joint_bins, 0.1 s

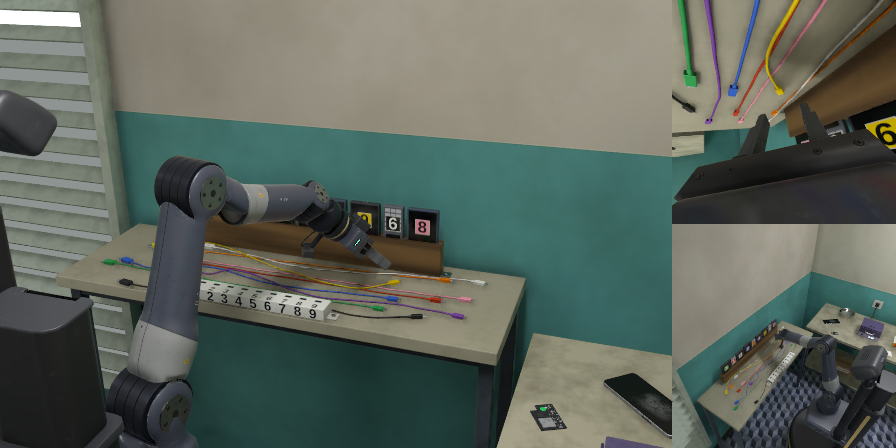R joints 15 28 79 -36 39 -127, 608 -231 918, 48 -51 -71, 72 69 0, 46. Torso joints 312. Base. Camera -868 -686 1639, 87 32 -38, 34 -94 -2

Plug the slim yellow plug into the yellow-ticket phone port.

128 128 128 128 128 128 108 128 128 128 128
